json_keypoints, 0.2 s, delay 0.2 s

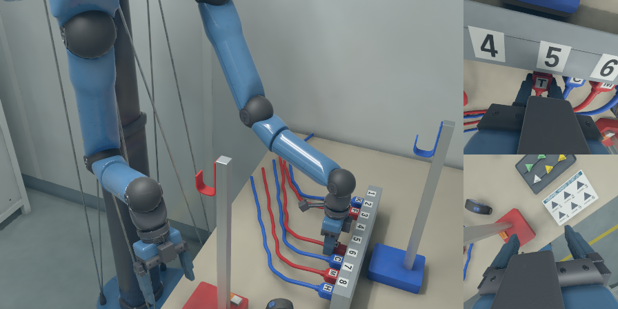R 386 -341 191, 33 -9 -94, -26 -97 0, 94. L 569 118 53, 0 0 -100, 21 -98 0, 33. Base. Camera 931 -881 1051, -48 68 -56, 81 58 1
{"right": {"points": [346.9, -330.8, 303.4, 400.9, -286.4, 190.5, 371.3, -396.5, 190.6]}, "left": {"points": [569.9, 118.3, 173.5, 574.8, 92.2, 53.5, 563.8, 144.1, 53.5]}, "base": [0.0, 0.0, 0.000]}

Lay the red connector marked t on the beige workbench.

{"right": {"points": [345.6, -330.9, 303.9, 399.8, -286.4, 191.1, 370.3, -396.5, 191.1]}, "left": {"points": [568.9, 118.4, 174.7, 570.6, 108.4, 54.7, 566.4, 128.0, 54.6]}}
